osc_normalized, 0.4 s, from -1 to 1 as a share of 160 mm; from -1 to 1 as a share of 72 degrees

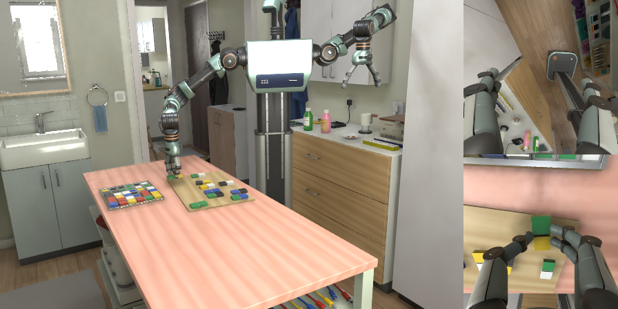R 380 -508 50, -1 0 -100, -87 -48 1, 25, tips 0 -20 146, 12 22 146, -12 22 147. L 314 326 392, 0 0 -100, 0 -100 0, 126, tips 0 75 145, 12 -74 147, -12 -74 147. Base. Camera 2015 -313 564, -96 3 -26, 5 100 -4

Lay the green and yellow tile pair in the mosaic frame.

[-0.011, -0.557, 0.038, 0.000, 0.001, 0.396, 0.83, 0.000, 0.000, 0.000, 0.000, 0.000, 0.000, 0.000, 0.000, 0.000, -0.001, -0.003, 0.001, 0.000, 0.000, 0.000, -1.00, 0.000, 0.000, 0.000, 0.000, 0.000, 0.000, 0.000, 0.000, 0.000, 0.000, 0.000, 0.000]
